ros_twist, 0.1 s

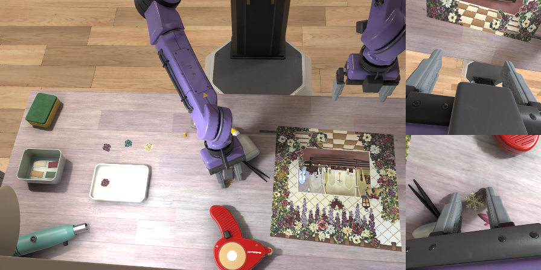R 704 -69 16, 27 15 -95, 47 -88 0, 38. L 541 226 178, 0 0 -100, 0 -100 0, 94. Camera 1042 -18 993, -42 -12 -90, -8 99 -10

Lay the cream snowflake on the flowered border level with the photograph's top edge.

right_twist: {linear: {x: 0.000, y: 0.000, z: 0.005}, angular: {x: 0.00, y: 0.00, z: 0.00}}
right_gripper: {position: 0.038}
left_twist: {linear: {x: 0.000, y: 0.000, z: 0.000}, angular: {x: 0.00, y: 0.00, z: 0.00}}
left_gripper: {position: 0.094}
